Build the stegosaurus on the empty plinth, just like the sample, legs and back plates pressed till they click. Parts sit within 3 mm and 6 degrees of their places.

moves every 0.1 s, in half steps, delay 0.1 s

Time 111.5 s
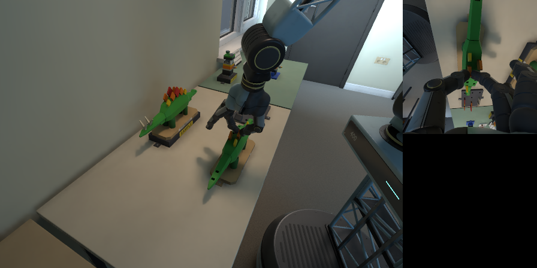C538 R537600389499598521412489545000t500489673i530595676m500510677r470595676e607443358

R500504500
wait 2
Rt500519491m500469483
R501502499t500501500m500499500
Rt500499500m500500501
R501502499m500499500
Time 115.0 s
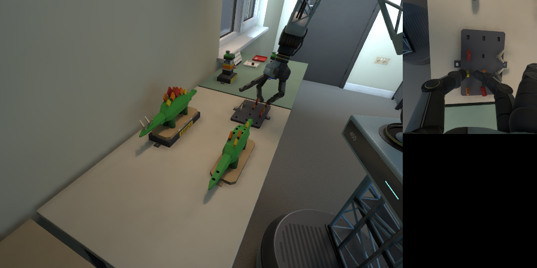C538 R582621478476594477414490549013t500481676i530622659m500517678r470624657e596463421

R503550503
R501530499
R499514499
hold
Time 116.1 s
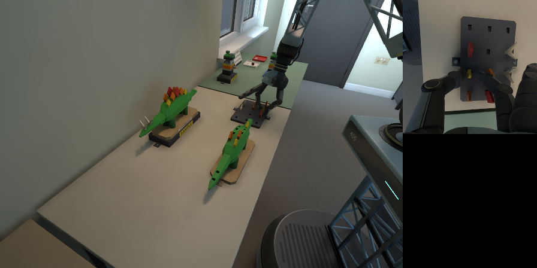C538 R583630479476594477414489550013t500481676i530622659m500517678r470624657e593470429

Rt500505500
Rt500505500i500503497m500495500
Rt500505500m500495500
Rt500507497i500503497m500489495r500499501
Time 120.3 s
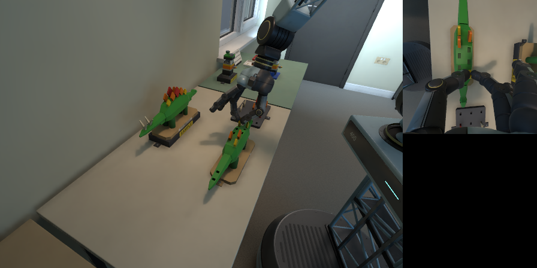C538 R540602409473594478414487550000t500489674i530600675m500511677r470595676e608443376

R500526500
R500526500
R501522501
R500522500
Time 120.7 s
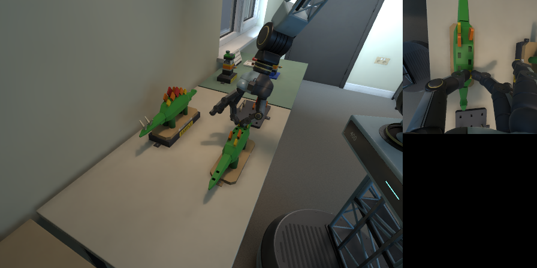C538 R540605409473594478415487550000t500490674i530600675m500511677r470595676e605444378

R500520500
R500514500i500499500m500446458
R500506500
hold
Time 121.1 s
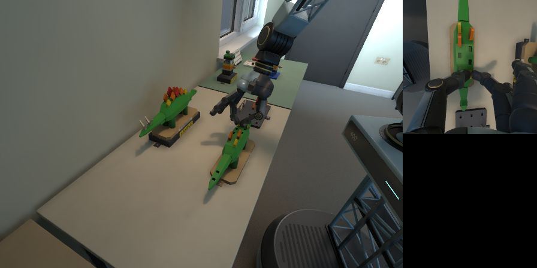C538 R540605409472594478415486550000t500490674i530599675m500511677r470595676e605444378

R500506500i500497501
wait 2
Rt500519490m500468483
R499504501t500501500i500502499m500499500
R499502501t500499500m500500501
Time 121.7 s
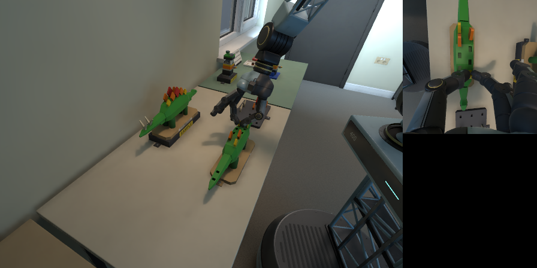C538 R540605409473594478415487550000t500489674i530596676m500511677r470595676e605444378

hold
R497500500t500500499i500501500m500499499
R496498502t500499500m500500499
R497490503t500498500m500501499
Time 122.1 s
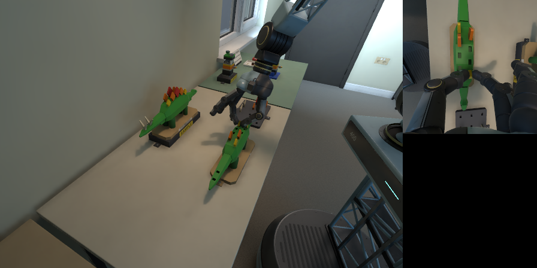C538 R540605409473594478414487550004t500487674i530598675m500513678r470595676e605444378

R500480506m500502499
R508470518501500499500t500499499
R516470536504500498500m500501500
R525486561507500495500t500499500i500506497r500507497
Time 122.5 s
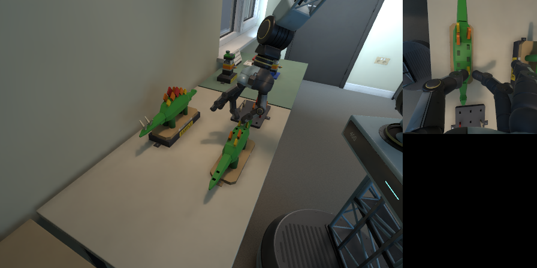C538 R541600412473594479414487550007t500485674i530598675m500515677r470595676e608443377

R533504582508500494500t500497501i500516491m500501501r500517491e482508513
R539520596508498491500t500497502i500520487m500501501r500517491
R544526603511500491500t500497502i500517487m500501501r500516490
R545528607511500491500i500510492r500513490
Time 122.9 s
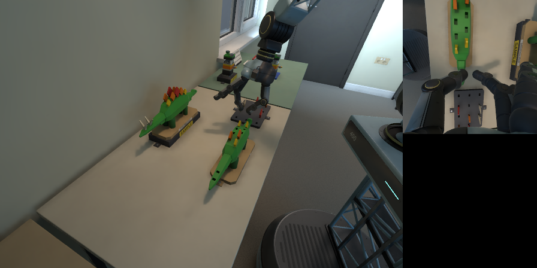C538 R548601429478596484414488549010t500483675i530615666m500516678r470611668e606444380

R545528607511500491500i500508493r500510492
R544528606511500491500t500499500i500507494r500508493
R545528604512500492500i500505496
R545528604512500492500i500505496e462530544
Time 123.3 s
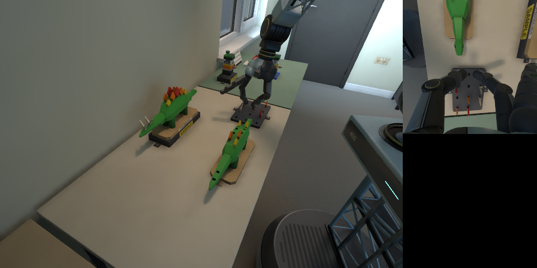C538 R557607451483598491413490548012t500481676i530620661m500517678r470622659e598449389

R544528606514500491500
R541530603512500490500r500501499
R542532599511500491500
R534542584510500493500i500502498
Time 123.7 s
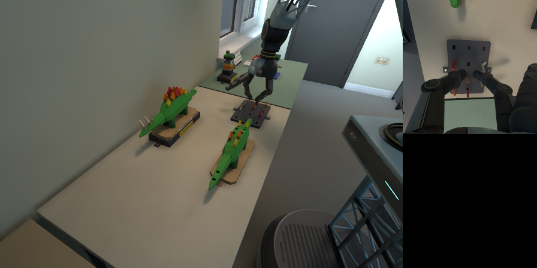C538 R567613473489599498412491547013t500481676i530623659m500517678r470624657e591456399

R525552561508500497500
R514556532506500497500
R508552512
R500538500i500503497
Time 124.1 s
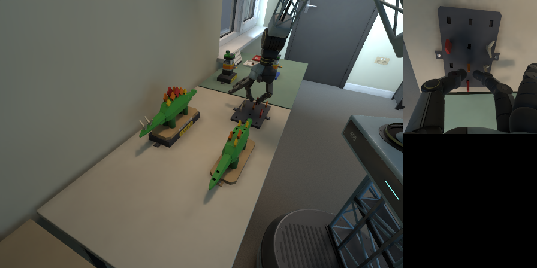C538 R572624485492600502412492547013t500481676i530623659m500517678r470625657e586463411

R499524499501500501500
R500510500
hold
hold
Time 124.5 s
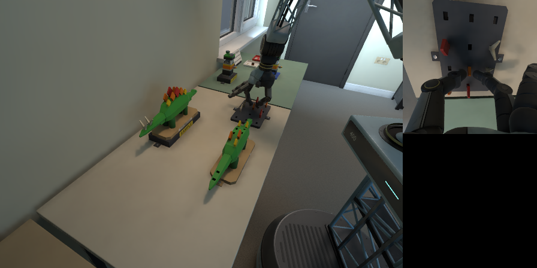C538 R572629485492600503412492547013t500481676i530622659m500517678r470625657e584466415

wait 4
Rt500503500i500502498m500496500
R499502499t500505500m500495500
Rm500495500e494502497
Rt500505500i500503497m500495500
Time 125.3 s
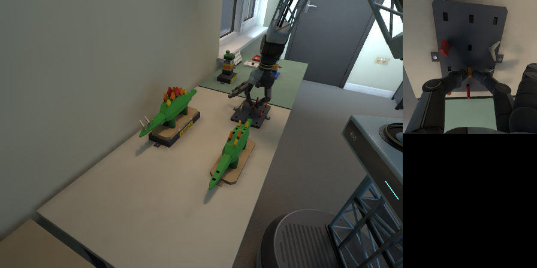C538 R571629484492600503412492547006t500484676i530622660m500513678r470625657e585466415

Rt500505500m500494500
Rt500507497i500503498m500488495r500499501
Rt500522488i500499500m500466479r500494505
R500498500t500535478i500496503m500449460r500493506
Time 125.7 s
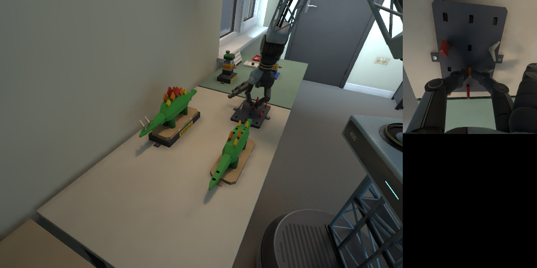C538 R571629484492600503412492547001t500486676i530622659m500511679r470624657e584466414

R501490501t500537475i500492506m500446455r500492506
R501476499t500538475i500492506m500446455r500492506
R498456493t500537476i500492506r500492506
R494438483i500492505r500492505
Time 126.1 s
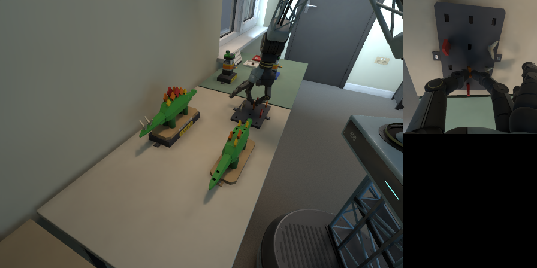C538 R571626484492600503412492547000t500488675i530614665m500510678r470615665e585465413

R485428467i500492505r500492505
R475428447500500500500i500492505r500492505
R463434431501500501500i500492505r500492505
R454440420i500492505r500492505e523462413
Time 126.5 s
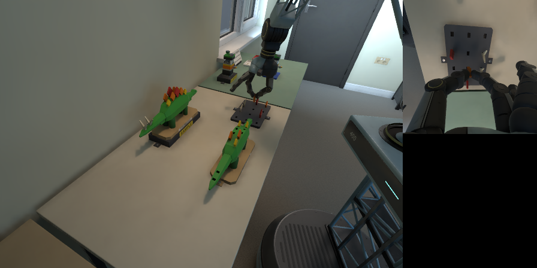C538 R568611476491600503412491547000t500488675i530605671m500510678r470605671e589457401

R444448413i500493503r500492504e519468414
R436454411500498500500e520472423
R431460409e521476430
R431464409499500501500i500498501r500498501e521482435
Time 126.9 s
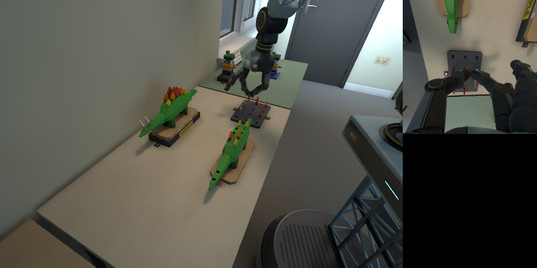C538 R556600458491599504412490546000t500488675i530596675m500510678r470597676e595449383

R434466406499500501500e523484440
R438466402
R452468399500500503500
R466472395
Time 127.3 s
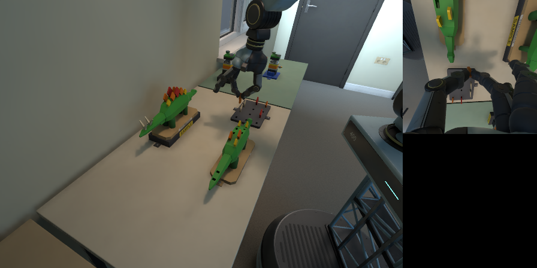C538 R542593438490599504412489546000t500488675i530595676m500510678r470595676e600445370

R486478392
R501484390499498501500
R513498398
R519508411
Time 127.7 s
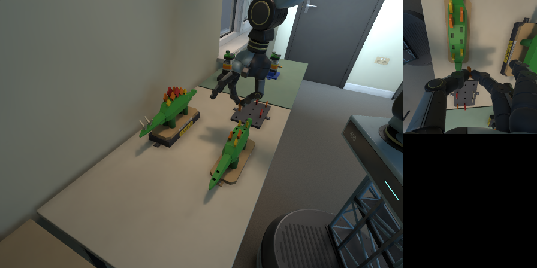C538 R540589416489599505412488546000t500488675i530595676m500510678r470595676e612441362

R517524434500500500500
R514532456
R508532477
R502524491
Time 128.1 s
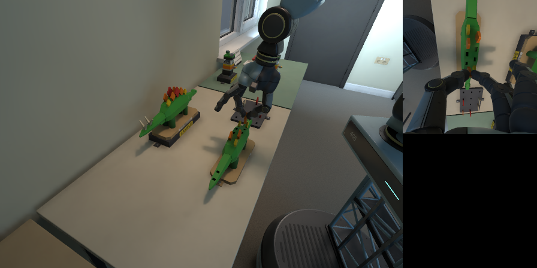C538 R544594403489599505412487546000t500488675i530595676m500510678r470595676e618439360

R500512500
hold
hold
hold
hold
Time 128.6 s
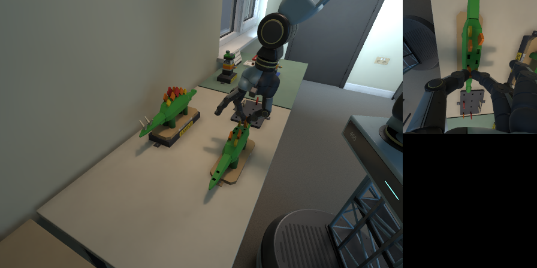C538 R544597403488599505412488546000t500488675i530595676m500510678r470595676e615440359

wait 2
R500506500
R501510499500500503500
R501514499
R500514500
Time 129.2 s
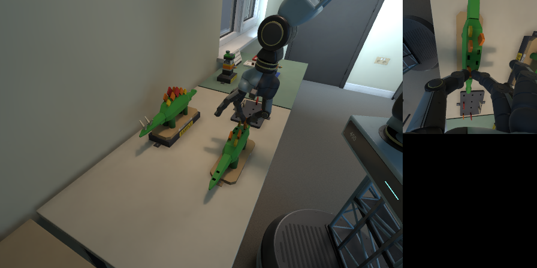C538 R544598403487599505412487546000t500488675i530595676m500510678r470595676e615440359

R499522501
R499528499
R500526500
R501522499
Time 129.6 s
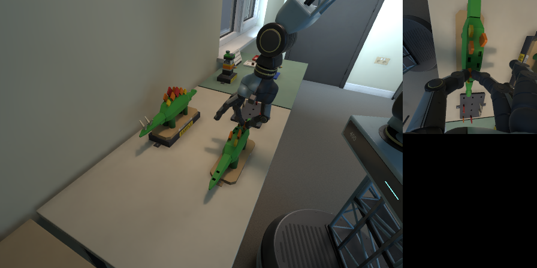C538 R544602402487599505412486546000t500489674i530595676m500510677r470595676e610442359

R500522500
R500520500
R500512500e487506493
R500506500
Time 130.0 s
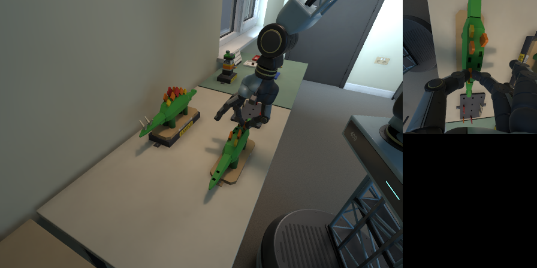C538 R544602402487599505412486546000t500490674i530595676m500511677r470595676e610442359

R500506500
hold
R500506500
hold
Rt500528484m500455470
R500504500t500510496m500483493
Rt500499500m500499500
R500502500m500499500
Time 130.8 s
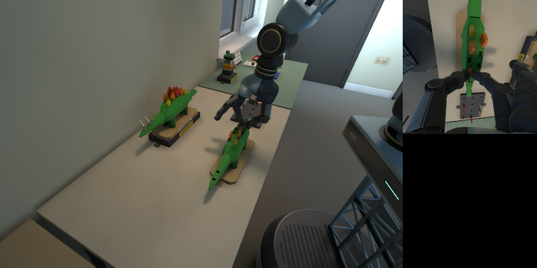C538 R544602402487599505412486546000t500488674i530595676m500511678r470595676e610442359

Rm500500499
R501500499t500500499m500500499
R503496500t500498499m500502499
R503488500t500497500
R503478503t500497500
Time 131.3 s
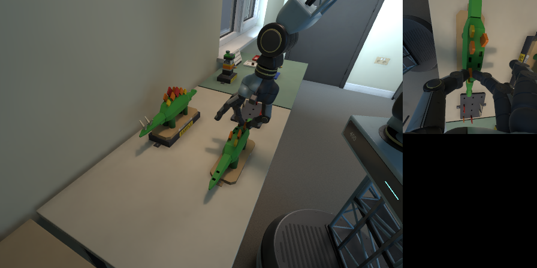C538 R544602402487599505412486546005t500486674i530595676m500514678r470595676e611441359

R511472518t500499500
R519472539499500501500t500501500
R531486561496500502500t500500501i500511494m500501501r500511494e512496519
R538502576496500502500t500498502i500517491m500502501r500518490
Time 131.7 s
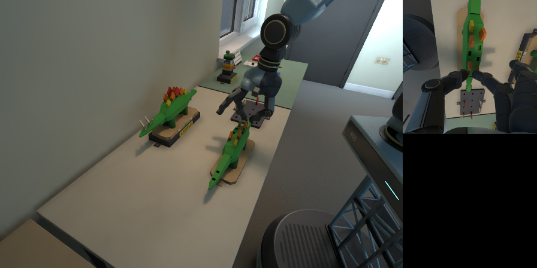C538 R546597406487599505412486545007t500484674i530595676m500515677r470595676e617440361

R540516581496500502500t500497502i500520488r500520488
R540520581t500497501i500516489r500518488
R541520579497500500500i500513490r500513490
R540520578497500500500i500509492
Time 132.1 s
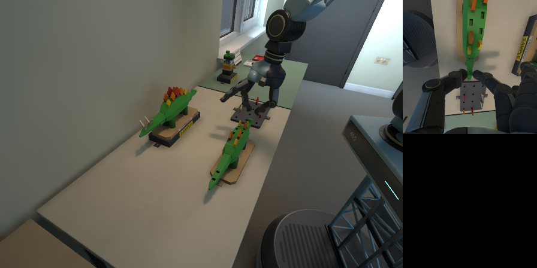C538 R554599422485599501412486546011t500483676i530614665m500516678r470616664e613441367

R541520579496502502500t500499500i500506495r500503497
R543522580496502502500r500504497
R543522583496500502500
R543522586496500502500r500503497e461522557
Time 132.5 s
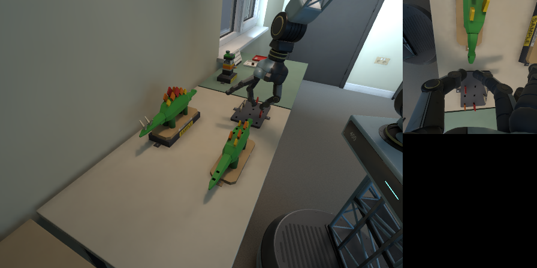C538 R563603438484599498413487547012t500481676i530624657m500516678r470622660e607443377

R546524589
R548524593496500502500
R551526598496500502500
R555526605496502502500
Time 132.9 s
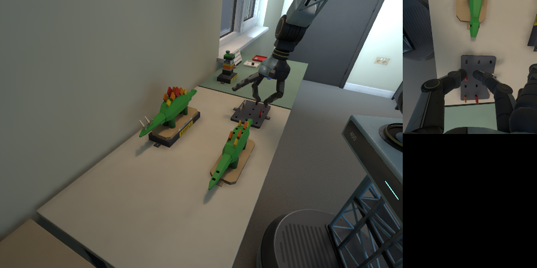C538 R572608457483598495413487547012t500481676i530624657m500516678r470624657e599449390

R555528605496502502500
R554530604496500502500e480548593
R549536594496500502500e481552589
R541546579496502502500e485552584
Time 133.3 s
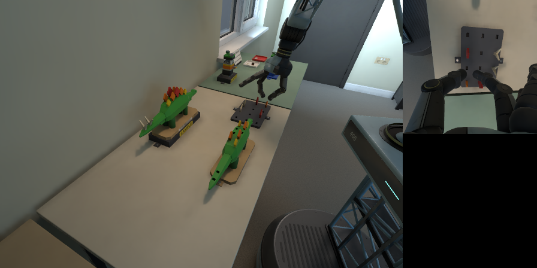C538 R583613479482598491413488548012t500481676i530624657m500516678r470624657e595458410

R529554554e489548571
R514556526e491538551
R503548506e491526533
R500534497e494516519
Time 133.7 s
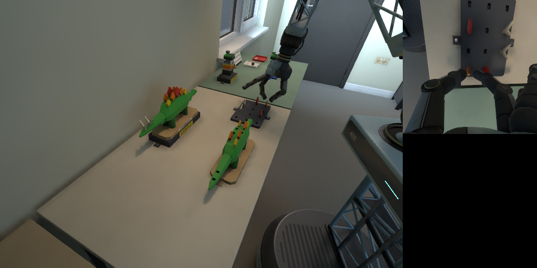C538 R589624491481598489413489549012t500481676i530624657m500516678r470624657e592468425

R500518500e496508510
R500506500e500504503
Re501500499
hold
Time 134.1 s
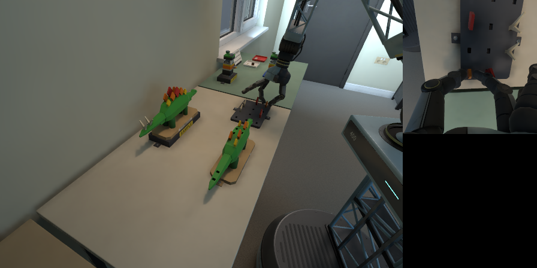C538 R589629491481598489413488549012t500481676i530624657m500516678r470624657e591470428

hold
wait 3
R499500499500498500500t500503500m500497500
Rt500505500m500495500
hold
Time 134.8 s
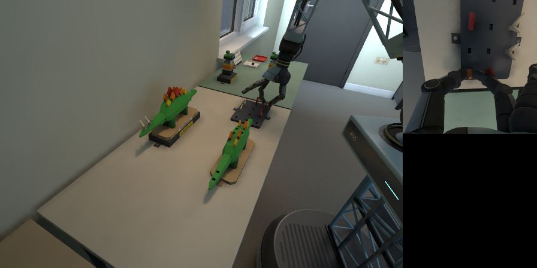C538 R589629491481598489413488548012t500481676i530624657m500516678r470624657e591470427

Rt500505500m500495500
Rt500505500m500495500
Rt500507497i500499501m500489495r500499501
Rt500521489i500494505m500466480r500494505
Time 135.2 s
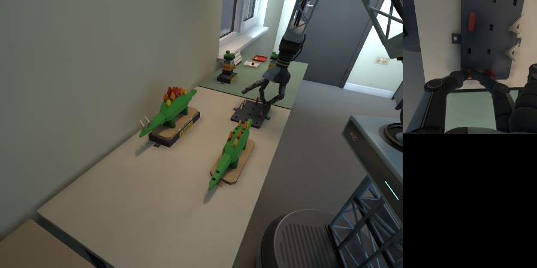C538 R589629491481598489413488548003t500486676i530624657m500512679r470624657e591470427

R500500500t500534478i500493506m500450461r500493506
R500490500t500537475i500492506m500447456r500492506
R499478499i500492506m500446456r500492506
R495462493i500492506r500492506
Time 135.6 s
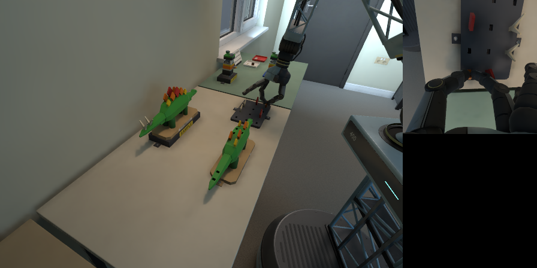C538 R589628491481598489413488548000t500489675i530618662m500510677r470618662e591470427

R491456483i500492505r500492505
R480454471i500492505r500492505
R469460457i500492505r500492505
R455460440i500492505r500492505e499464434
